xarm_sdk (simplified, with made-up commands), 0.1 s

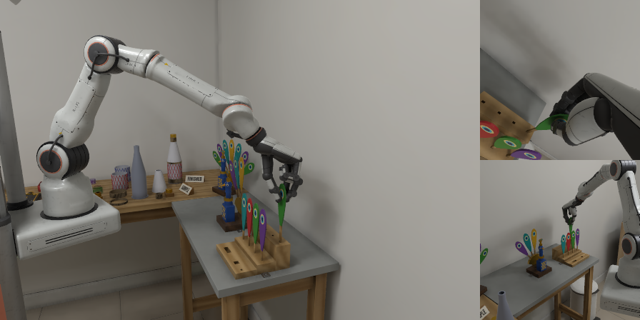R 534 -504 239, -4 -17 -99, 93 -36 2, 0, tips 21 55 176, 34 75 178, 8 76 177, -14 58 84, -30 58 76. Base. Camera -216 -1137 578, 66 72 -23, 74 -67 0
arm.set_servo_cartesian([534.1, -504.5, 239.4, 179.0, 9.9, 68.9])
arm.set_gripper_position(0)
arm.move_thumb(21.2, 55.5, 175.7)
arm.move_index(33.5, 74.9, 177.6)
arm.move_middle(8.1, 76.4, 177.0)
arm.move_ring(-13.8, 57.7, 84.0)
arm.move_little(-30.2, 57.7, 75.8)
base.move(0.0, 0.0, 0.0)

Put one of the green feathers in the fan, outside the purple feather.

arm.set_servo_cartesian([536.5, -502.8, 263.3, 179.0, 9.8, 69.4])
arm.move_thumb(23.4, 72.2, 169.7)
arm.move_index(31.5, 66.5, 174.5)
arm.move_middle(7.7, 68.9, 173.5)
arm.move_ring(-13.8, 58.7, 81.0)
arm.move_little(-30.2, 58.7, 72.8)
